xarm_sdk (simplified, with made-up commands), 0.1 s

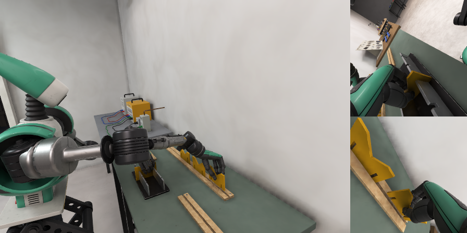R 677 -217 63, 7 -40 -92, 99 16 1, 1, tips 16 38 124, 21 54 126, 4 53 124, -12 50 122, -28 50 109. L 427 33 45, 27 -7 -96, 12 99 -3, 1, tips 16 -37 124, 22 -53 125, 4 -52 125, -12 -51 121, -28 -51 109. Base. Camera 216 -847 548, 40 88 -25, 90 -43 -8
right.set_servo_cartesian([676.7, -217.2, 63.3, 179.6, 23.7, 99.0])
right.set_gripper_position(7)
right.move_thumb(15.6, 38.0, 124.5)
right.move_index(21.1, 54.4, 126.3)
right.move_middle(4.1, 53.0, 124.5)
right.move_ring(-12.2, 50.3, 122.1)
right.move_little(-27.6, 49.7, 109.4)
left.set_servo_cartesian([426.8, 32.6, 44.8, -178.0, 16.2, 173.5])
left.set_gripper_position(7)
left.move_thumb(15.8, -37.1, 123.8)
left.move_index(22.2, -53.4, 124.8)
left.move_middle(4.2, -52.4, 124.6)
left.move_ring(-11.7, -50.8, 121.1)
left.move_little(-28.0, -50.6, 109.3)
base.move(0.0, 0.0, 0.0)

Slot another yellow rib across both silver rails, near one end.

right.set_servo_cartesian([673.1, -215.3, 66.9, 179.7, 24.2, 100.0])
right.set_gripper_position(0)
right.move_thumb(17.2, 58.5, 116.5)
right.move_index(20.1, 40.7, 121.0)
right.move_middle(4.4, 49.9, 123.1)
right.move_ring(-12.0, 47.0, 120.3)
right.move_little(-27.5, 50.0, 109.4)
left.set_servo_cartesian([427.0, 32.6, 43.4, -178.0, 16.2, 173.5])
left.set_gripper_position(0)
left.move_thumb(16.8, -50.1, 119.8)
left.move_index(20.3, -44.4, 121.8)
left.move_middle(4.2, -50.4, 123.6)
left.move_ring(-11.7, -49.8, 120.1)
left.move_little(-27.9, -50.5, 109.3)
